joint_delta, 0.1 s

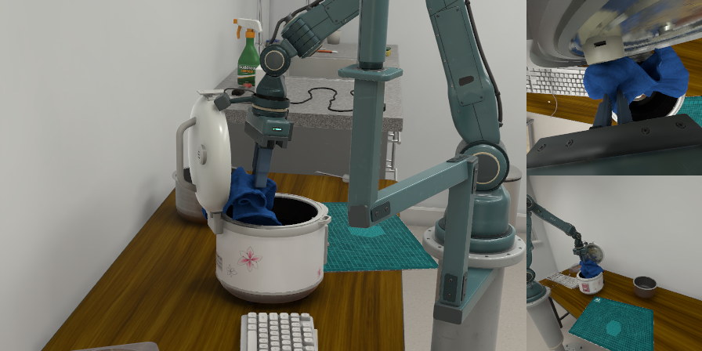R joints -17 14 120 -4 40 -26, 366 127 1000, 9 8 -99, 72 -70 1, 10. Camera -334 1418 1444, 45 -85 -28, -88 -48 2

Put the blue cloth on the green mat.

R503489494500517499496
